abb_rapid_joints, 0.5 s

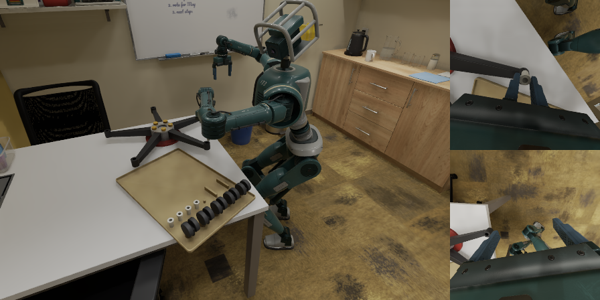R joints 112 80 -88 110 -78 110 -104, 368 -401 232, 1 0 -100, -70 -72 0, 110. L joints 92 40 -90 119 92 -90 -35, 378 123 104, 0 0 -100, -91 41 0, 22. Torso joints 248. Base. Camera 168 1187 733, 10 -82 -56, -99 -11 -1
T_ROB_R: MoveAbsJ [112.0,80.0,-88.5,109.5,-78.5,110.1,-104.3], vmax, fine, tool0;
T_ROB_R: g_MoveTo 110.0;
T_ROB_L: MoveAbsJ [91.8,40.0,-90.3,118.8,91.7,-90.3,-35.4], vmax, fine, tool0;
T_ROB_L: g_MoveTo 21.6;
Set_torso [248.0];
Set_base [0.0,0.0,0.0];

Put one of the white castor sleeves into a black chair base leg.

T_ROB_L: MoveAbsJ [89.3,45.5,-88.5,117.8,93.9,-86.6,-41.6], vmax, fine, tool0;
T_ROB_L: g_MoveTo 15.6;
Set_base [0.1,-0.1,0.0];
